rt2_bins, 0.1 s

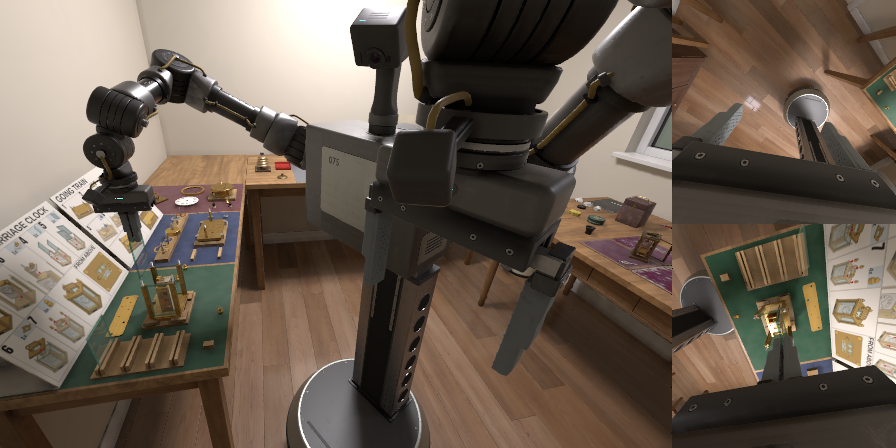R 522 -329 259, 0 1 -100, 87 -50 0, 2. L 425 374 478, 0 0 -100, 0 -100 0, 110. Base. Camera 618 461 647, -61 -64 -46, -74 67 5

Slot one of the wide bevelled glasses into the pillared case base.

0 128 125 127 128 128 128 248 128 128 128 128 128 128 0 128 128 128
